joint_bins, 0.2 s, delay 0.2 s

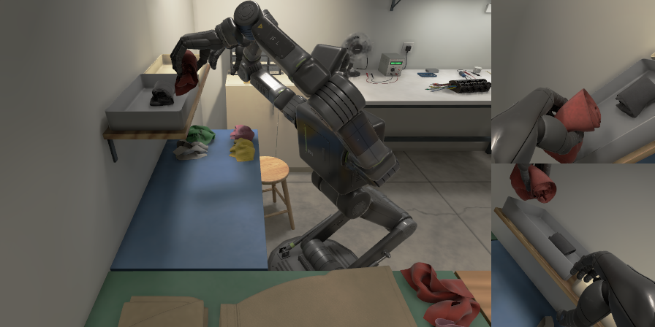R joints 145 69 -59 120 -86 106 -130, 347 -301 1221, 39 1 -92, 92 1 39, 62, tips 15 8 124, 21 85 125, 4 85 125, -12 86 121, -27 88 110. L joints 148 10 -85 71 87 -70 48, 531 -83 1292, 41 -17 -90, -82 35 -44, 12, tips 17 -35 124, 21 -62 126, 4 -60 125, -12 -56 122, -28 -57 110. Torso joints 172. Base. Camera 702 760 1538, -32 -77 -55, -92 39 0

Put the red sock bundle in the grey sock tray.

128 128 128 128 128 128 128 166 128 128 128 128 128 128 128 128 128 128 128 128 128 128 128 120 109 129 93 127 132 110 0 128 128 128 128 128 128 128 128 128 128 128 128 128 128 128 128 128 128 128
